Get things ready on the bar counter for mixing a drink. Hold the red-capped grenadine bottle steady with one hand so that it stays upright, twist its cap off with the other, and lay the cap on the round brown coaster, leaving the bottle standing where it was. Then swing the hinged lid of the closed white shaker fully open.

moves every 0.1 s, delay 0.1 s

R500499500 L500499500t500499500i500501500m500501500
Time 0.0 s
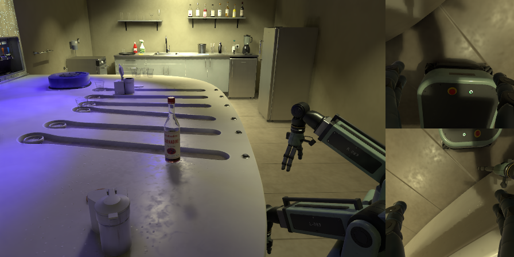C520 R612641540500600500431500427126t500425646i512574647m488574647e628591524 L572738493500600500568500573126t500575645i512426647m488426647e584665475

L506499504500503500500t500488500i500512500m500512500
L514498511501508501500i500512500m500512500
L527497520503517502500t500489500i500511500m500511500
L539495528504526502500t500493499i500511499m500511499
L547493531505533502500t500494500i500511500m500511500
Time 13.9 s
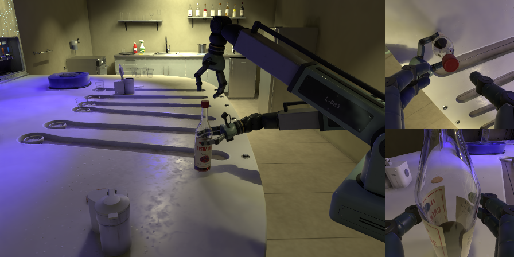C520 R509608523406524477476500597059t500461645i512536646m488538646e588587525 L512556523486598515416480551059t500539646i512462647m488462647e538506498

R507507495
R502505498 L500500500499500499500
R501503499
hold
hold
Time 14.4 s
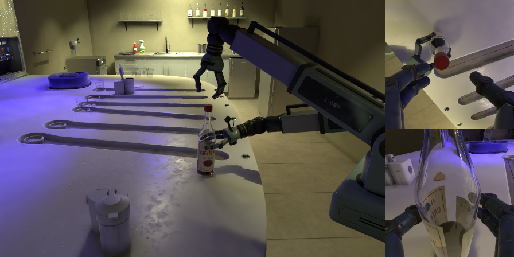C520 R511611521406524477476500597059t500461645i512536646m488538646e589590524 L512557523487598513416483551059t500539646i512462647m488462647e536507499

R501500500 L501506499498500498500t500495500i500505500m500505500
R501501500 L501513499496500496500
L502521499494500494500t500495500i500505500m500505500
L502525499493499493500t500495500i500505500m500505500
L502525499493499493500t500495500i500505500m500505500
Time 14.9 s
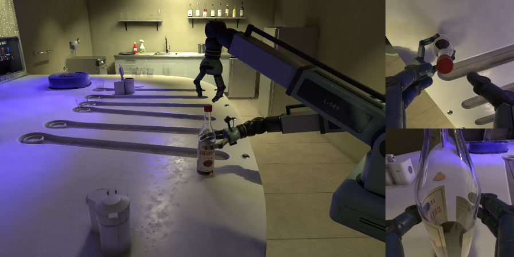C520 R511611521406524477476500597059t500461645i512536646m488538646e589590524 L512563522493600507415491552049t500533646i512468647m488468647e533511502

L501522499494500494500t500496499i500503500m500503500
L501515500495500496500t500486496i500510498m500510498
L501510500497500497500t500495499i500504499m500504499
L501505500t500486496i500511497m500511497
Lt500504502i500503501m500503501
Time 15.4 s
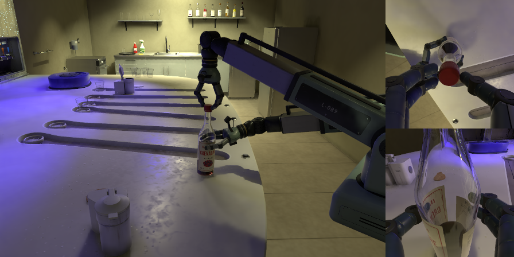C520 R511611521406524477476500597059t500461645i512536646m488538646e589590524 L513570522500600500415500552029t500523644i512476645m488476645e530517505

hold
R501501501 Lt500499501i500500501m500499501
Lt500482494i500511496m500511496
Lt500469487i500521492m500521492
Lt500469484i500524490m500523491
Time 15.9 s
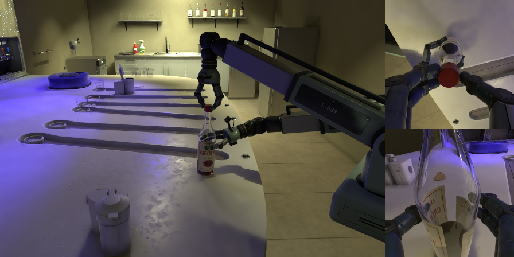C520 R511611521406524477476500597059t500461645i512536646m488538646e590590524 L513571522500600500415500552023t500520644i512479645m488480645e530517505

Lt500470485i500524491m500523491
hold
Li500524490
L500498500500497500500
L500498500500494500500
L500498500500491500500
L501498500500490500500
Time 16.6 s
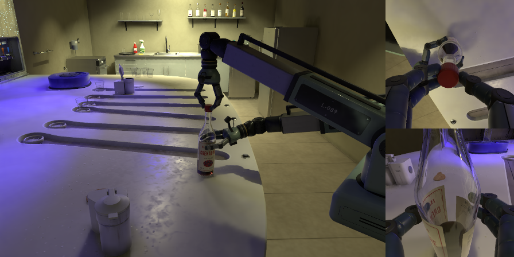C520 R511611521406524477476500597059t500461645i512536646m488538646e590590524 L513571522500600500412500547022t500520644i512480645m488481645e530517505

L501498500500489500500
L500498500500488500500
L500498500500487500500
L500498500500486500500
L500498500500485500500
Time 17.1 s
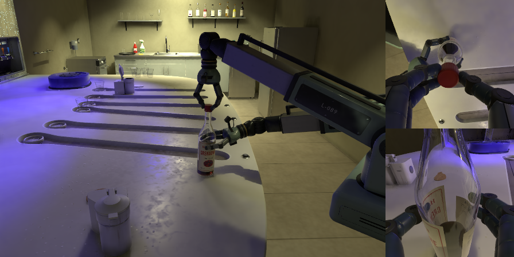C520 R511611521406524476475500597059t500461645i512536646m488538647e589590524 L513571522500600500405500531022t500519644i512480645m488480645e530517505

L500498500500484500500
L500498500500483500500
L500498500500483500500
L500498500500481501500
L500498500500480501500
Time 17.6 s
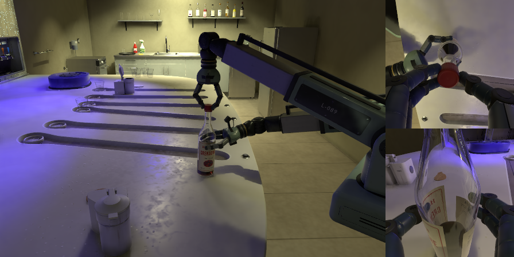C520 R511611521406524476475500597059t500461645i512536646m488538647e589590524 L512571522500600500400500508022t500519644i512480645m488481645e529517505

L500498500500478500500
L500498500500479500500
L500498500500485500500
R501501500500500500500
hold
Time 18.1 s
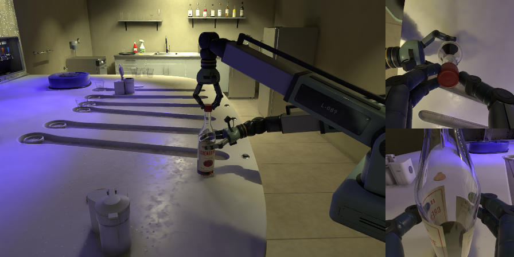C520 R511611521406524476476500597059t500461645i512536646m488538646e589590524 L512571522500600500402500482022t500520644i512480645m488481645e529517505

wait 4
L501497500
hold
hold
L500497499500488500500
L500497499500475500500
L500497499500460500500
L500497499500450501500
